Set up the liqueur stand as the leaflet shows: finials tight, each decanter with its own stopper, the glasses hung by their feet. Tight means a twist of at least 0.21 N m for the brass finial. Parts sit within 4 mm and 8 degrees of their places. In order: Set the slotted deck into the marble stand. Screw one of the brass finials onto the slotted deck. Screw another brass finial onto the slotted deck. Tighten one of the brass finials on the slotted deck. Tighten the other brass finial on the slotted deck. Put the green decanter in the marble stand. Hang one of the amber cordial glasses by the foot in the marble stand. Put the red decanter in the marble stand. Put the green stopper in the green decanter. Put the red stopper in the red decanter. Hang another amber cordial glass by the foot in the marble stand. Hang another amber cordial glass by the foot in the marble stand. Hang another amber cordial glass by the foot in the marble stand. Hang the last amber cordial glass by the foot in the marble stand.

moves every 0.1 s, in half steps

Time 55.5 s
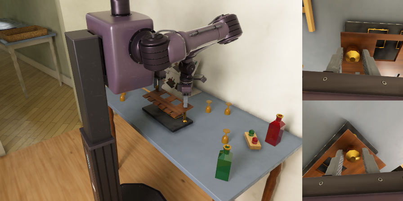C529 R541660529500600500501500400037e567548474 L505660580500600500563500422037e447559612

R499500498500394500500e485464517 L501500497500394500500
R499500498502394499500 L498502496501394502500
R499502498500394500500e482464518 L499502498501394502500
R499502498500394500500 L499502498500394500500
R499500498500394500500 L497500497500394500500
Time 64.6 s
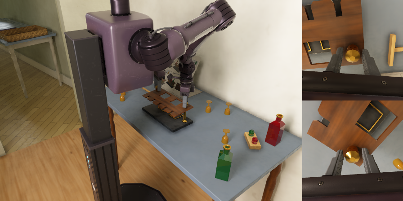C529 R540660529500600500521500598037e560537480 L505660580500600499456500590037e445565612

R499502498500480500500 L500500496500480500500
R499502498 L499500498
R499502498500500500463 L499502498500500500463
hold
hold
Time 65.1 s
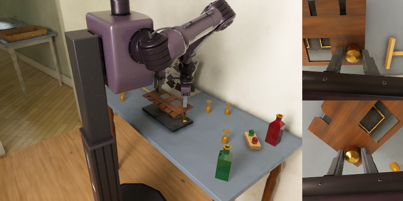C529 R541660529500600500517500599033e560537480 L505660580500600499452501588036e445565612

L499500498
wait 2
R499500498502502499500 L500500496500502500500
R499500498502522499500 L500500496500522500500
R500500500500550500500 L500500496500550500500
R500500500500576500500 L498500496500576500500
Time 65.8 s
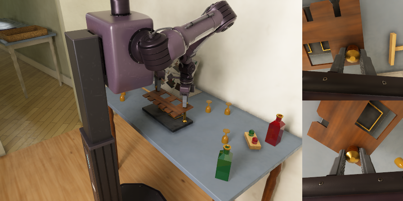C529 R541660529500600499535500594027e561539479 L505660580500600500469500595027e445565612

R499500498502596499500 L498500496499596498500e504488500
R499500498502604499500 L499500498499604498500
R499500498502606499500 L499500498500606500500
R499500498502606499500 L499500498500606500500
R499500498502606499500 L499500498499606498500
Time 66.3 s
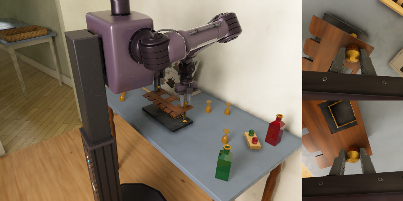C529 R541660529500600500594500534027e566548474 L505661580499600500553500585027e446563612

R499500498500606500500 L499500498499606498500
R499500498500606500500e509528485 L499500498500606500500e509488501
R497500499500606500500 L500500500500604500500
R497500499502606499500 L500500500500604500500
R497500499502606499500 L502500499500606500500
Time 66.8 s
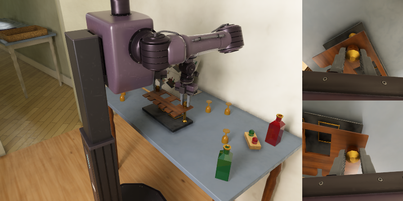C529 R541660529500600500578500437027e569557470 L505661580499600500600501500027e447561612

R497500499500606500500 L502500499499606498500
R497500499501606502500e503524490 L502500499499606498500e506490500
R497500499501606502500 L502500499499606498500
R497500499500606500500e499512498 L502500499499606498500
R497500499500604500500e500500500 L504500498499606498500
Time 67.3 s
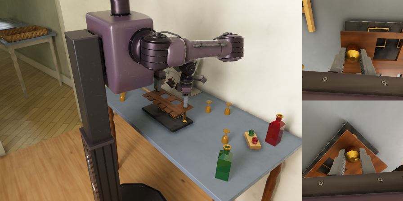C529 R541660529500600500478500402027e570564468 L505661580499600500544501410027e448559612

R497500499500606500500e500502500 L504500498499606498500
R497500499500606500500e500502500 L504500498499606498500
R497502499500606500500e500500500 L503500497499606498500
R497502499500606500500e500498500 L503500497497606499500
R498500501502606499500e500500500 L503500497497606499500
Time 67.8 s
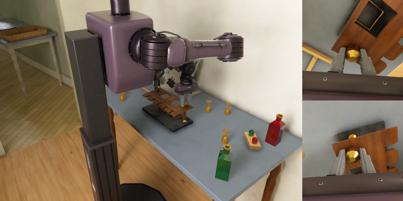C529 R541660529500600499409500458027e570564468 L505661580500600501456501410027e449557612

R498500501502606499500e499498503 L503500497497606499500
R498500501502606499500 L503500497497606499500
R498500501500606500500e500516496 L503500497497604499500
R498500501500596500500 L502500495500596500500e508488499
R498502501502584499500 L502500495500584500500
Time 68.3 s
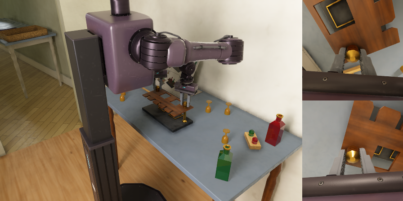C529 R541660529500600499421500561027e570567467 L505661581500600500400500497027e450555612

R500500500502554499500 L500500496500554500500
hold
R500500500500504500500
hold
R499502498
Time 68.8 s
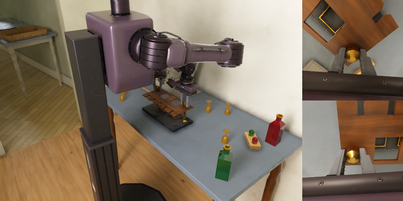C529 R541660529500600500438500579027e570569466 L505661581500600500402500521027e450554612

hold
hold
hold
R499502498500500500500
hold
hold
hold
hold
R499502498500500500510 L500500496500500500510
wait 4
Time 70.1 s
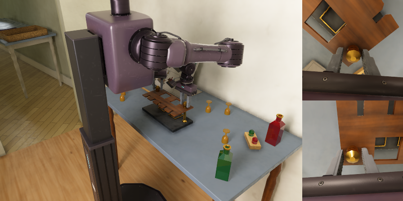C529 R541660529500600500438500579037e570569466 L505661580500600500402500522037e450554612

hold
R499500498500486500500 L499502498500486500500
R499500498502460499500 L499502498500462500500
R497500499502434499500 L497500499500436500500
R499500498500412500500 L497500499500412500500
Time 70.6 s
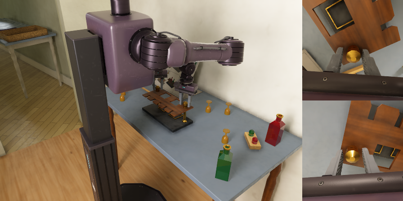C529 R541660529500600500414500551037e570568466 L505660580500600500401500485037e450555612

R499502498500400500500e499468513 L499502498500398500500
R497502499500396500500 L499502498500396500500e500504500
R499500498500394500500 L499500498500396500500
R499500498500394500500 L498500496500394500500
R499500498500394500500 L498502496502394499500
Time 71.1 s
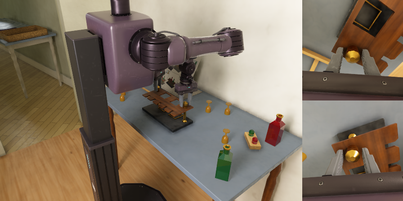C529 R541660529500600500411500454037e569560469 L505661580500600500460500408037e448557612

R499500498500394500500e495466513 L499500498503394501500
R499502498500396500500 L497500499501394502500
R499502498500394500500 L499502498500394500500e498504501
R499500498500394500500 L499502498500394500500
R499500498502394499500e490462513 L499500498500396500500
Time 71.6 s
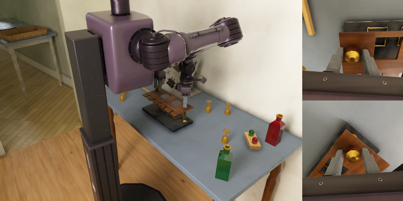C529 R541660529500600499492499400037e567551473 L505661580500600500557500418037e448560612

R497502497501394502500 L499500498500394500500
R499500498500394500500 L499500498503394501500
R500500500502394499500 L499502498501394502500e504506498
R499502498500396500500 L498502496500396500500
R498502496500396500500 L499502498502396499500
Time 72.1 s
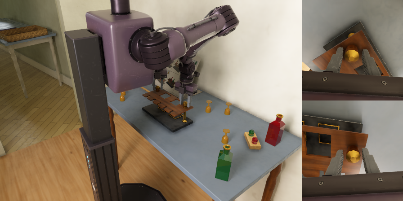C529 R541661529500600500580500441037e563541478 L505661580500600500600500504037e447562612

R499500498500394500500 L497502499501394502500e500506500
R499500498500394500500e487480510 L499500498500394500500
R499502498500394500500e499496498 L501500497500394500500
R499500498501394502500 L499500498501394502500
R499500498501394502500e498496501 L499500498501396502500e502502499
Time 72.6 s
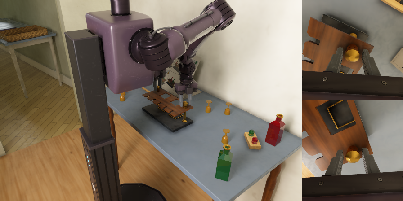C529 R541660529500600500596500528037e560537481 L505661580500600500557501582037e446564612

R499502498500396500500e505506496 L498502496500396500500
R499502498500396500500e500500500 L499502498500394500500
R501500497502400499500e498496501 L499500498500400500500
R499500498502408499500e498496501 L499500498500410500500
R498502496500432500500e500502500 L498502496501434502500
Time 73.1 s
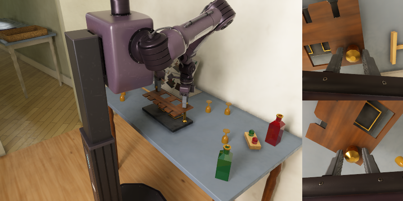C529 R541660529500600500526500597037e560536481 L505661580500600499461501592037e445565612

R498502496500468500500 L499502498501468502500
R499502498
hold
R499502498500500500463 L498500496500500500463
hold
L499500498
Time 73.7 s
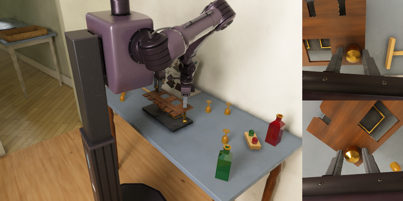C529 R541660529500600500518500598037e560537480 L505661580499600499453500588035e445565612

hold
hold
hold
R499500498500514500500 L500500496499512498500
R497500499500538500500 L500500496499538498500
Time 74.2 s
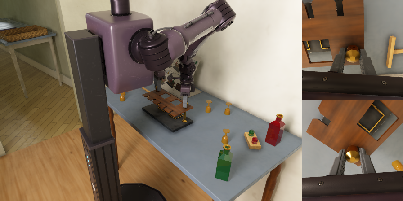C529 R541660529500600500522500598027e560537480 L505661580500600499456500590027e445565612

R497500499500564500500 L500500496499566498500
R497500499500588500500 L498500496499588498500e503490501
R497500499500602500500 L499500498499600498500
R499500498500606500500 L499500498500604500500
R499500498500606500500 L499500498500606500500
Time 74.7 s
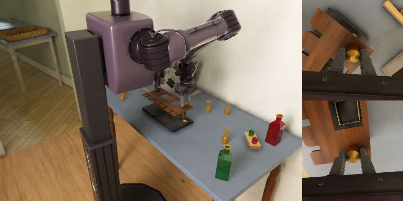C529 R541661529500600500591500541027e565545476 L505661580500600500546500589027e446564612

R499500498500606500500 L499500498499606498500
R497500499502606499500 L499500498499606498500e503488501
R497500499502606499500 L499500498500606500500
R497500499500606500500e508528488 L499500498500606500500
R497500499500606500500 L500500500500606500500
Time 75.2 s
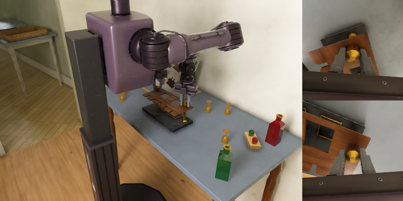C529 R541661529500600500582500443027e568554471 L505661580500600500600500508027e447562612

R497500499500606500500 L502500499500606500500
R497500499500606500500 L502500499499606498500
R497500499500606500500e504526490 L502500499499606498500e506492498
R497500499500606500500 L502500499499606498500
R497500499500606500500 L502500499499606498500
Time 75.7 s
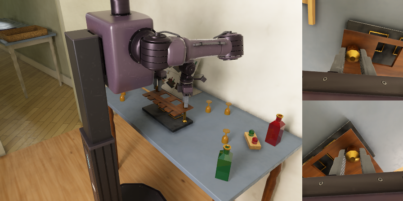C529 R541661529500600500495500400027e570563468 L505661580499600500559501419027e447560612

R497500499500606500500e501506497 L502500499499606498500e506490498
R497500499500606500500 L504500498499604498500
R497500499500606500500e500500500 L504500498499604498500
R497500499500606500500e500498500 L503500497499606498500
R497500499502606499500e499496503 L503500497497606499500
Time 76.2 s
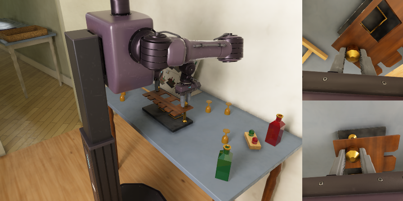C529 R541661529500600499413500451027e570565468 L505661580500600501463501407027e449558612

R497500499502606499500e500500500 L503500497497606499500
R499500498500608500500e499498503 L501500497499608498500
R498500496500608500500e500500500 L499500498499608498500
R497502499500608500500 L500500500500608500500
R497502499500604500500e501524491 L500502500500602500500
